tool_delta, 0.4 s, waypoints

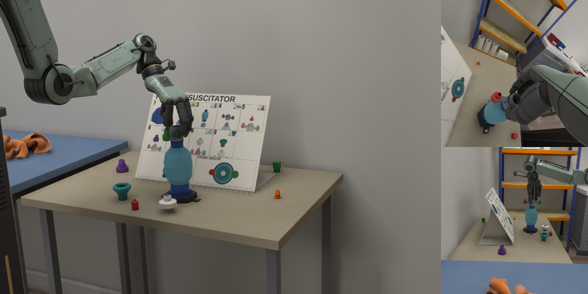R -142 359 1583, 0 100 0, 65 0 -76, 37, tips 20 29 148, 31 84 149, 8 85 150, -13 52 67. Base. Camera 1328, -1 25 97, 100 4 0

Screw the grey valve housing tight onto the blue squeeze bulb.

R500501497500500500505t500497500i500502500m500501500r500497506
